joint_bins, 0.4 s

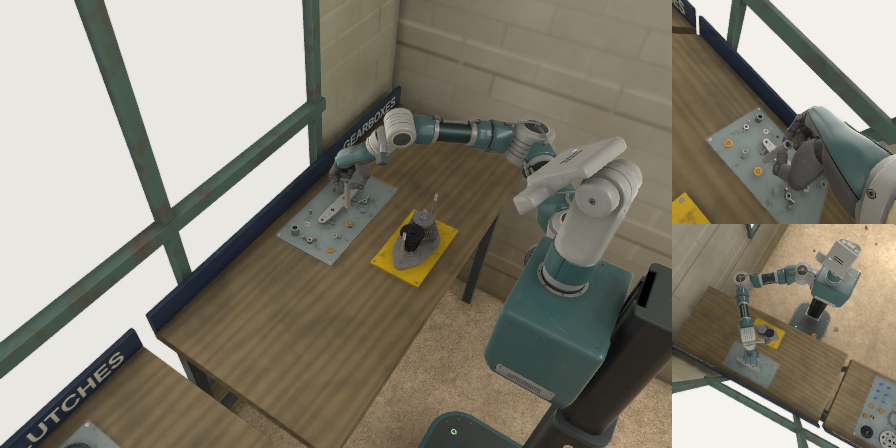R joints 80 59 -72 100 76 -60 24, 602 -193 163, 2 12 -99, 94 34 6, 3, tips 18 33 106, 18 58 108, 7 44 67, -10 41 60, -21 40 54. Torso joints 648. Base. Camera 64 644 1091, 39 -56 -73, -82 -57 0

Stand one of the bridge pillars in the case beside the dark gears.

139 161 134 194 132 111 165 0 128 129 128 128 128 128 128 128 125 127 130 125 127 130 126 129 128 128 128
